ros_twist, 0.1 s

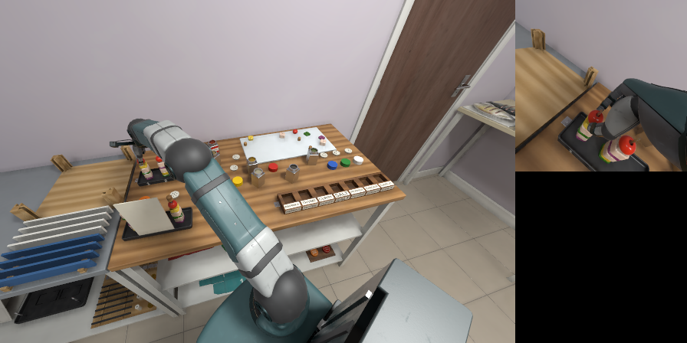R 817 68 975, 9 27 -96, 95 -30 0, 15, tips 15 25 124, 15 65 126, 7 45 63. Base. Head -42 44. Camera 2 118 1521, 54 -48 -69, -67 -74 0

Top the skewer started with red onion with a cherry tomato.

twist: {linear: {x: 0.000, y: 0.000, z: -0.007}, angular: {x: 0.00, y: 0.00, z: 0.00}}
gripper: {position: 0.018}
thumb: {thumb_x: 0.000, thumb_y: -0.025, thumb_z: 0.000}
index: {index_x: 0.000, index_y: 0.021, index_z: 0.000}
middle: {middle_x: 0.000, middle_y: 0.000, middle_z: 0.000}
cmd_vel: {linear: {x: 0.000, y: 0.000}, angular: {z: 0.00}}
head: {pan: 0.00, tilt: 0.00}
